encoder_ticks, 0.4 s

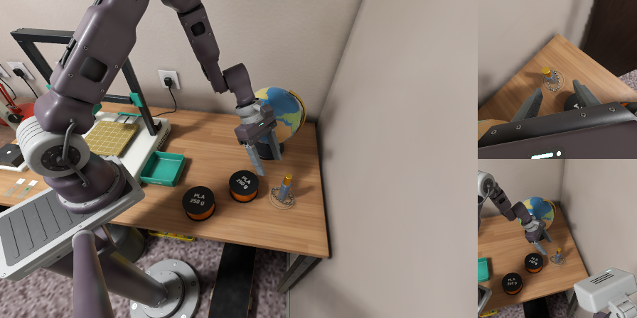R joints 0 45 -8 120 -68 26 -34, 499 -184 902, 2 -50 -87, -100 -5 0, 68. Camera 164 -404 1383, 45 47 -76, 72 -69 0
2050,2562,1954,3416,1273,2339,1666,68

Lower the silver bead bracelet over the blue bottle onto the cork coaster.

done
